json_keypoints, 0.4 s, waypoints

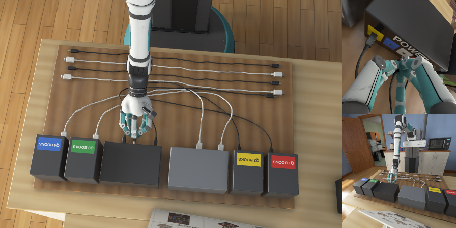R 710 -115 65, 71 -4 -70, -24 -95 -19, 6, tips 0 -10 144, 9 -3 143, 5 7 143, -4 13 145, -12 -8 145. Base. Camera 1075 31 1412, -31 -2 -95, -7 100 0
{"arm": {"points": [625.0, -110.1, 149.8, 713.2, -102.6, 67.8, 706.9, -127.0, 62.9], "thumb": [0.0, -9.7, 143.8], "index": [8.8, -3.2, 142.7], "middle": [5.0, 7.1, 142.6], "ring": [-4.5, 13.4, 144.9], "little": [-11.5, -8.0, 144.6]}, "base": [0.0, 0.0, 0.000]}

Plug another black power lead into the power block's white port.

{"arm": {"points": [634.7, -108.6, 150.7, 722.1, -104.8, 68.0, 717.1, -123.8, 64.3], "thumb": [0.0, -1.0, 138.6], "index": [-3.2, 0.8, 134.7], "middle": [-2.0, -2.8, 134.7], "ring": [1.6, -4.6, 133.8], "little": [3.5, 2.9, 133.6]}, "base": [0.2, -0.1, 0.000]}
